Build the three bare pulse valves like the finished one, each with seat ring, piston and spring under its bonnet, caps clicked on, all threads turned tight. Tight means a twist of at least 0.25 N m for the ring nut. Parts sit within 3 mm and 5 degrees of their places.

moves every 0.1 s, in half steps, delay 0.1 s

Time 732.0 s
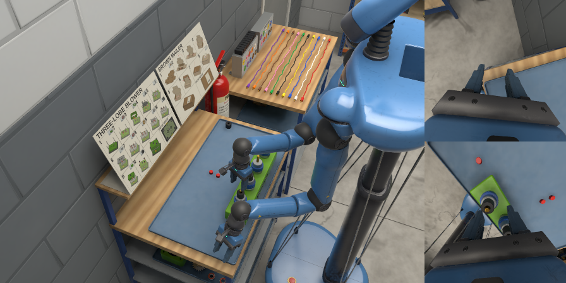C545 R523842531495600497437500578051e596804562 L502860449468591473436500577047e598818485

R497506604494524509500
R496518603494524509500
R495526601494524509500
R496528600495524511500
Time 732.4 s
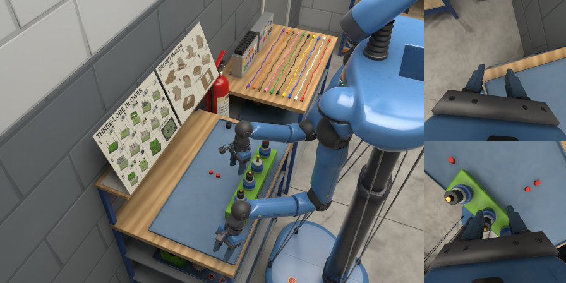C545 R522845551488599493451500587051e603810573 L502860449468591473436500577047e598818485

R496528600496524512500
R495528601498526511500
R496528603498526511500
R496528603498526511500
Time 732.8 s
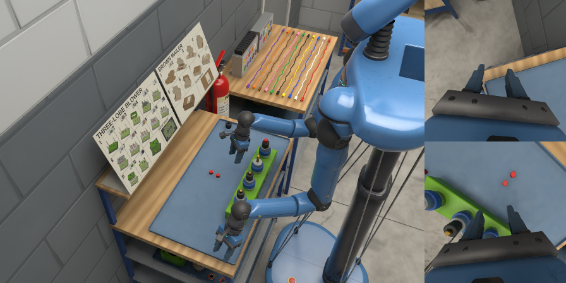C545 R521852574478597493469499595051e611813581 L502860449468591473436500577047e598818485

R496528603498526511500
R495526601498526511500
R497528602500526510500
R496528603500526510500
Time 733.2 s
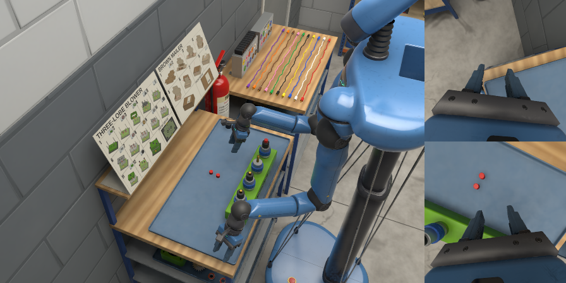C545 R520859600469595497491500600051e615814586 L502860449468591473436500577047e598818485

R496528603500526510500
R496526603501524509500
R497526604503524508500
R497526604502524506500
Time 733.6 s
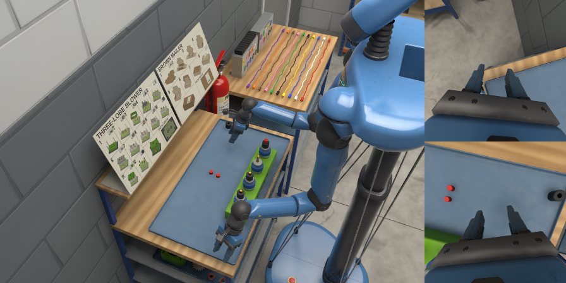C545 R519864620463593503508500600051e615814591 L502860449468591473436500577047e598818485

R497526604502522506500
R496528603502520506500
R497528604502520506500
R498524596502520503500
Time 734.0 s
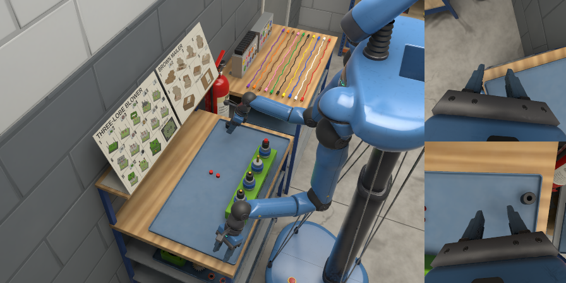C545 R518871644460591510524500597051e611811598 L502860449468591473436500577047e598818485

R499522583501516502500
R498516567501512502500
R498512550501510502500
R500508532
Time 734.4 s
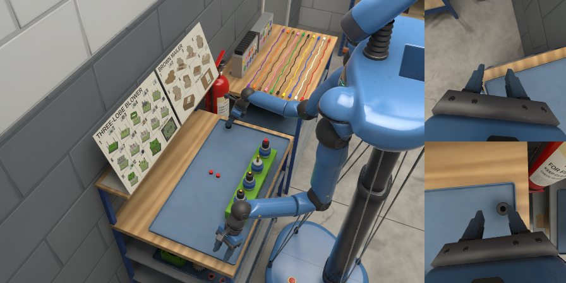C545 R518875659460591514534500594051e605808606 L502860449468591473436500577047e598817485

R500504517502504499500
R500500507
hold
hold
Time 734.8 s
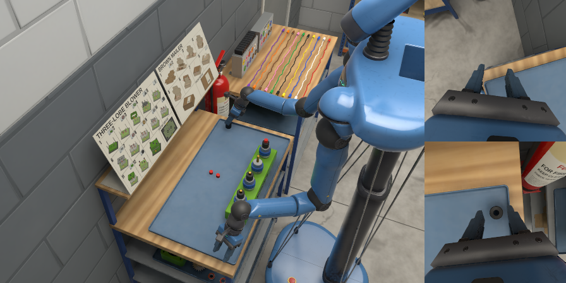C545 R518876662461591515536500593051e604807607 L502860449468591473436500577047e598818485

R500500500
hold
R500508500
R500522500
R500530500498500501500
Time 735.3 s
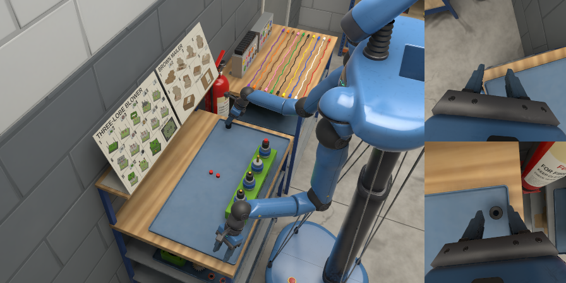C545 R518878662461591515536500593051e604807607 L502860449468591473436500577047e598818485

R500528500
R500522500
R500514500
R500506500
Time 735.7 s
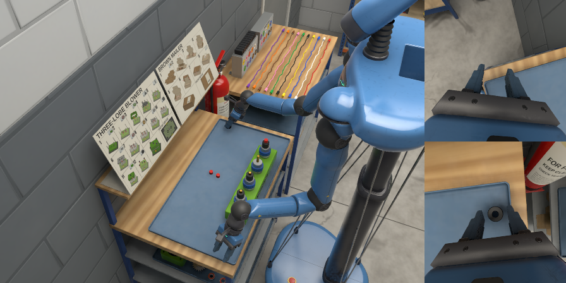C545 R517883662460591515536500593051e602806609 L502860449468591473436500577047e598818485

hold
R500500500
hold
hold
R500498500500500500475
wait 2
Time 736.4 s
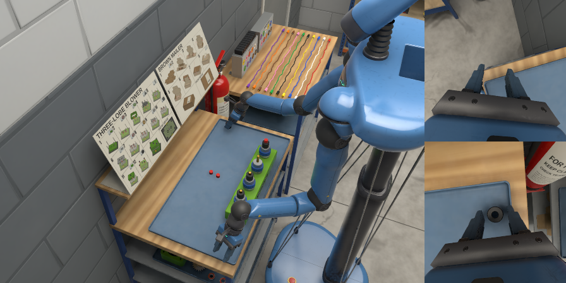C545 R517884662460591515536500593051e602805609 L502860449468591473436500577047e598818485

hold
hold
hold
hold
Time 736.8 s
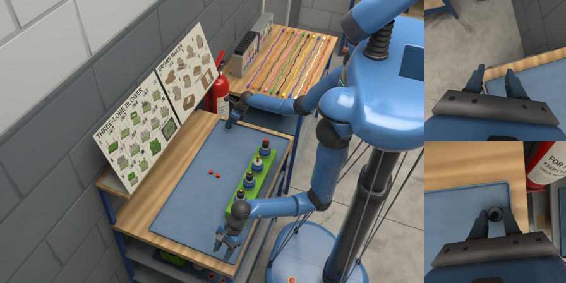C545 R517884662460591515536500593033e602805609 L502860449468591473436500577047e598818485

hold
R501490497
R503474493500500500504
R507458478500496500500
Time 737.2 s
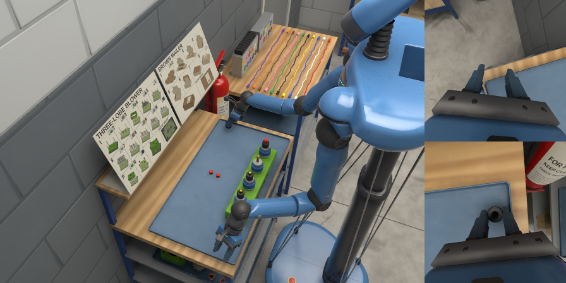C545 R518881661460591515536500593033e604806608 L502860449468591473436500577047e598818485

R515452455500494500500
R522450434500492500500
R527450416500488500500
R530450406500484500500
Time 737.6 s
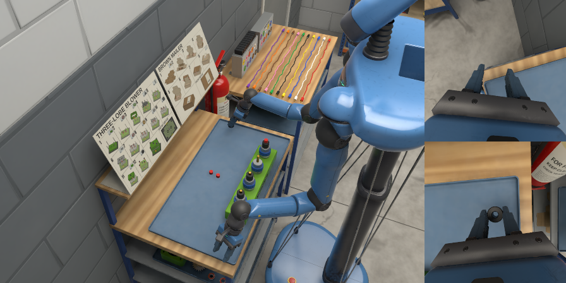C545 R522870648460591512529500596033e614812598 L502860449468591473436500577047e598818485

R530452403500484500500
R530452406500484500500
R530452406500482500500
R530452403498480501500
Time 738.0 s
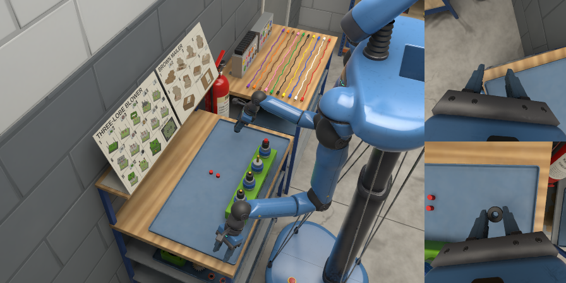C545 R530858624458590507515499599033e626816588 L502860449468591473436500577047e598818485

R530452403497478499500
R530452403499478498500
R528452403500478500500
R529452402500476500500
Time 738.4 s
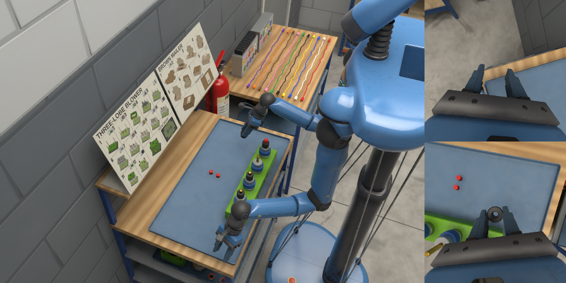C545 R536848605458591501501499600033e635817583 L502860449468591473436500577047e598818485

R530454403498474501500
R530454403497472499500
R531456401499470498500
R529466405500472500500
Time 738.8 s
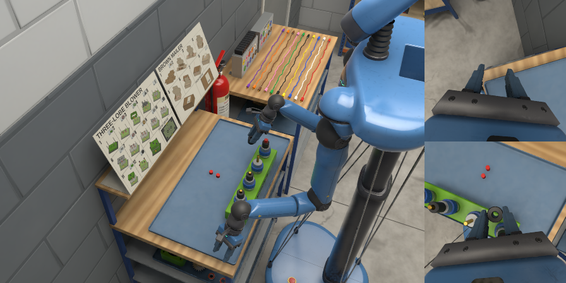C545 R543838584459591492480499598033e640818582 L502860449468591473436500577047e598818485

R526480414500474500500
R520500435497478499500
R511518460497486499500
R506524481500494500500
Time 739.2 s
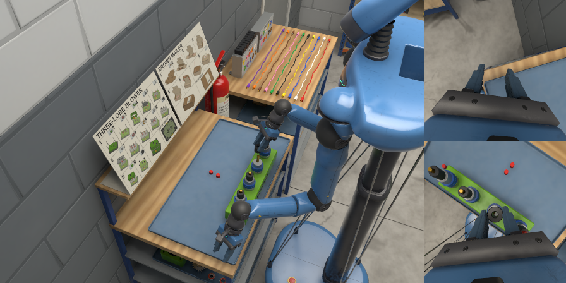C545 R548837569460591485465500594033e644817582 L502860449468591473436500577047e598818485

R503518493500498500500
R500510500
hold
hold
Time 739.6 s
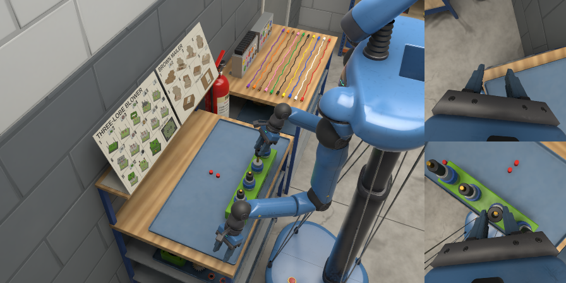C545 R548840569461591485464500593033e645817583 L502860449468591473436500577047e598818485

hold
R501506497
R501512497
R500512500
R500512500
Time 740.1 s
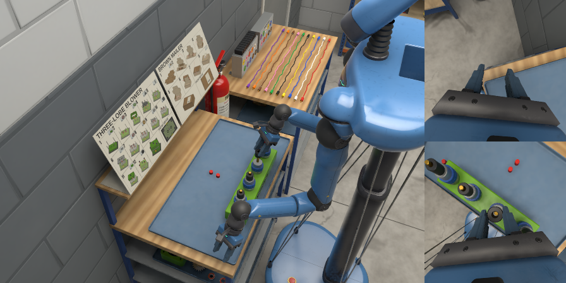C545 R548842568461591485464500593033e646817583 L502860449468591473436500577047e598818485

R500518500
R500524500
R500528500
R500528500
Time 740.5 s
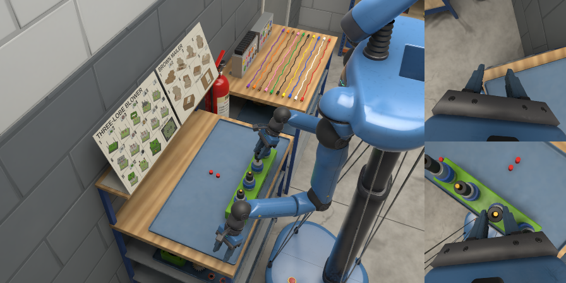C545 R548847568461591485464500593033e648817583 L502860449468591473436500577047e598818485

R500524500
R500518500
R500510500
R500504500
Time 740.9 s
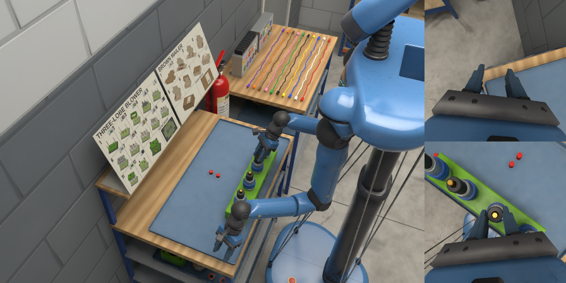C545 R548852568461591485464500593033e649817583 L502860449468591473436500577047e598818485

hold
hold
R500502500500500500514 L500500500500500500490
hold
hold
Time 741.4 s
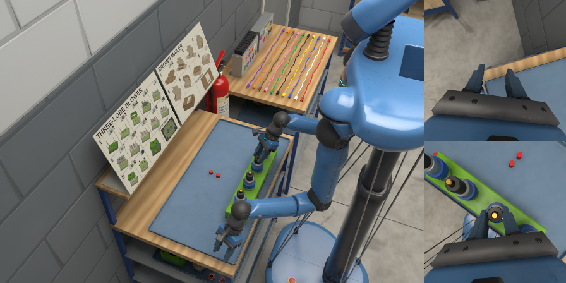C545 R548852568460591485464500593033e649817583 L502860449468591473436500577047e598817485

hold
hold
hold
R501490502 L497500509500504500500
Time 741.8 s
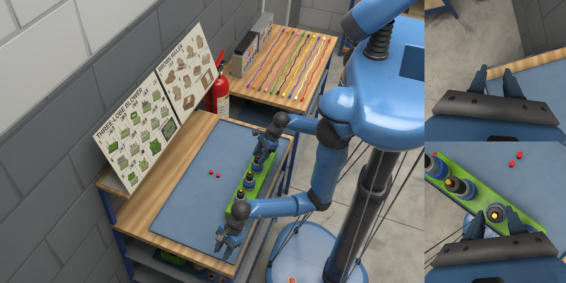C545 R548852568460591485464500593047e649817583 L502860449468591473436500577037e598818485

R501474502 L493502529502508499500
R500460514500504500500 L490506548503514498500
R498452536500508500500 L484508567502522496500
R495452559500514500500 L479508585502526496500
